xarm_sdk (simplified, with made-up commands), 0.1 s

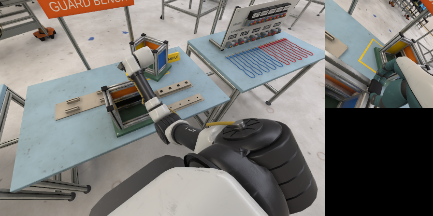R 606 -275 249, 4 -5 -100, 98 -19 5, 27, tips 15 26 124, 23 68 126, 6 68 125, -10 43 56, -22 42 51. Base. Head -35 55. Camera 51 -45 766, 47 -33 -82, -57 -82 0
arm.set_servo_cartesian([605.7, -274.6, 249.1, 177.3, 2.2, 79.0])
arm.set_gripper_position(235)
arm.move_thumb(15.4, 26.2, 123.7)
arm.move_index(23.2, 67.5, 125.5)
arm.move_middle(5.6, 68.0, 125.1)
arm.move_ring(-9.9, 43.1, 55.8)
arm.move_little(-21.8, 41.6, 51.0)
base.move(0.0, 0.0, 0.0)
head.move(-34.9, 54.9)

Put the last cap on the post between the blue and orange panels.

arm.set_servo_cartesian([606.0, -275.1, 250.2, 177.3, 2.2, 79.0])
arm.set_gripper_position(105)
arm.move_thumb(16.3, 36.2, 121.7)
arm.move_index(23.2, 61.5, 124.5)
arm.move_middle(5.7, 65.0, 125.1)
arm.move_ring(-10.1, 43.3, 55.5)
arm.move_little(-21.4, 41.6, 51.1)
base.move(0.0, -0.1, 0.0)
